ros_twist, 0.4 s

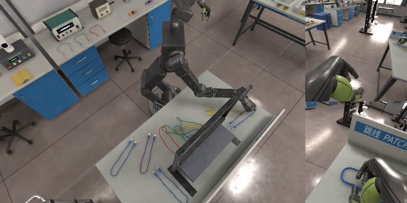R 654 -370 22, 25 24 -94, 68 -74 -1, 7, tips 18 31 106, 18 63 107, 6 43 74, -10 40 66, -22 39 59. L 333 419 286, -11 -63 -77, -99 17 1, 14, tips 15 -26 124, 15 -67 125, 6 -44 74, -10 -40 66, -21 -39 60. Base. Camera -44 -1056 1322, -7 49 -87, 100 4 -6

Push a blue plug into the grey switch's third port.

right_twist: {linear: {x: 0.019, y: 0.006, z: -0.051}, angular: {x: -0.02, y: 0.04, z: 0.02}}
right_gripper: {position: 0.007}
right_thumb: {thumb_x: 0.000, thumb_y: 0.000, thumb_z: 0.000}
right_index: {index_x: 0.000, index_y: 0.000, index_z: 0.000}
right_middle: {middle_x: 0.000, middle_y: 0.000, middle_z: 0.000}
right_ring: {ring_x: 0.000, ring_y: 0.000, ring_z: 0.000}
right_little: {little_x: 0.000, little_y: 0.000, little_z: 0.000}
left_twist: {linear: {x: 0.000, y: 0.000, z: 0.000}, angular: {x: 0.00, y: 0.00, z: 0.00}}
left_gripper: {position: 0.014}
left_thumb: {thumb_x: 0.000, thumb_y: 0.000, thumb_z: 0.000}
left_index: {index_x: 0.000, index_y: 0.000, index_z: 0.000}
left_middle: {middle_x: 0.000, middle_y: 0.000, middle_z: 0.000}
left_ring: {ring_x: 0.000, ring_y: 0.000, ring_z: 0.000}
left_little: {little_x: 0.000, little_y: 0.000, little_z: 0.000}
cmd_vel: {linear: {x: 0.000, y: 0.000}, angular: {z: 0.000}}
